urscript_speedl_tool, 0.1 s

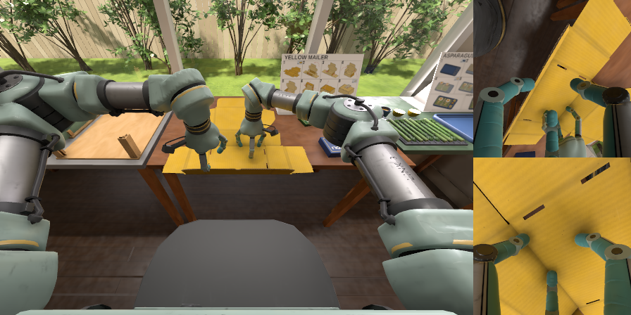R 58 461 502, -1 100 0, -87 -1 -50, 75, tips 0 -45 147, 40 23 146, -39 23 147. L -90 361 356, 0 96 28, -87 -14 47, 60, tips 0 38 147, 33 -19 147, -33 -19 147. Base. Head 0 46. Camera 1224, 0 72 69, 100 0 0

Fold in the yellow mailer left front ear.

speedl(in_tool([0.002, -0.005, 0.001, 0.00, 0.00, 0.00]), a=5) # right
rq_move(117) # right
set_thumb([0.000, 0.000, 0.000]) # right
set_index([0.000, 0.000, 0.000]) # right
set_middle([0.000, 0.000, 0.000]) # right
speedl(in_tool([0.166, 0.114, 0.019, 0.00, 0.10, 0.47]), a=5) # left
rq_move(133) # left
set_thumb([0.000, 0.010, 0.000]) # left
set_index([0.010, -0.010, 0.000]) # left
set_middle([-0.020, -0.010, 0.000]) # left
set_base([0.000, 0.000, 0.00])
set_head([0.00, 0.00])
